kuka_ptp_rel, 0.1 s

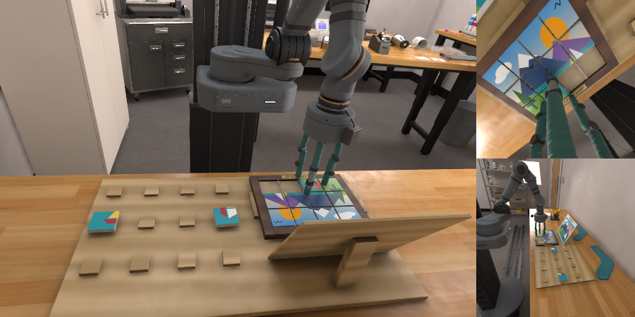R joints -66 60 25 133 -7 26 -1, 398 169 44, 0 0 -100, 0 -100 0, 62. Torso joints 736. Base. Camera 931 -130 483, -81 16 -56, 14 99 8

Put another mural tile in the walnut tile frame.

PTP_REL {A1 0.02, A2 -0.01, A3 -0.08, A4 0.01, A5 -0.01, A6 0.07, A7 -0.03}
GRIP(72.0)
